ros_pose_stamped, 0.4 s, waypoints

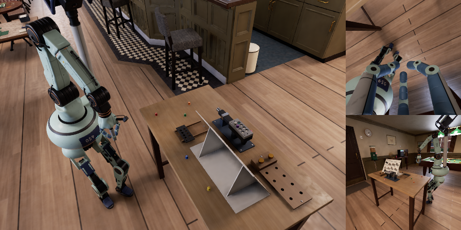R 331 1 170, 0 -1 -100, 9 -100 1, 19, tips 0 -18 146, 15 9 146, -15 9 147. Base. Camera 1098 -396 1003, -49 56 -67, 79 61 -8
pose: {position: {x: 0.3305, y: 0.0007, z: 0.1703}, orientation: {x: 0.999, y: 0.045, z: 0.001, w: 0.004}}
gripper: {position: 0.0194}
thumb: {thumb_x: 0.0000, thumb_y: -0.0178, thumb_z: 0.1462}
index: {index_x: 0.0151, index_y: 0.0087, index_z: 0.1461}
middle: {middle_x: -0.0154, middle_y: 0.0090, middle_z: 0.1466}
base: {forward: 0.0000, left: 0.0000, turn_left: 0.000}

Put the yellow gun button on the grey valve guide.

pose: {position: {x: 0.3314, y: 0.0006, z: 0.1706}, orientation: {x: 0.999, y: 0.044, z: 0.001, w: 0.002}}
thumb: {thumb_x: 0.0000, thumb_y: -0.0170, thumb_z: 0.1462}
index: {index_x: 0.0144, index_y: 0.0086, index_z: 0.1463}
middle: {middle_x: -0.0155, middle_y: 0.0090, middle_z: 0.1466}
base: {forward: 0.0842, left: -0.0303, turn_left: 0.255}
